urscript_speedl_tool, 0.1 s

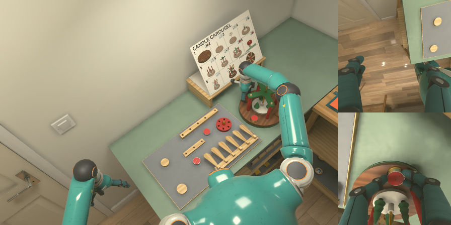R 265 1233 910, 8 100 -4, 42 0 91, 30, tips 0 -23 146, 12 24 147, -12 24 148. L -373 972 312, -1 100 0, 92 1 38, 126, tips 0 75 145, 12 -74 147, -12 -74 147. Base. Camera 1286, -12 82 56, 99 14 0

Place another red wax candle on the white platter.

speedl(in_tool([0.003, 0.001, 0.012, 0.00, 0.00, 0.00]), a=5) # right
rq_move(223) # right
set_thumb([0.000, 0.000, 0.000]) # right
set_index([0.000, 0.000, 0.000]) # right
set_middle([0.000, 0.000, 0.000]) # right
speedl(in_tool([0.000, 0.000, 0.000, 0.00, 0.00, 0.00]), a=5) # left
rq_move(0) # left
set_thumb([0.000, 0.000, 0.000]) # left
set_index([0.000, 0.000, 0.000]) # left
set_middle([0.000, 0.000, 0.000]) # left
set_base([0.000, 0.000, 0.00])
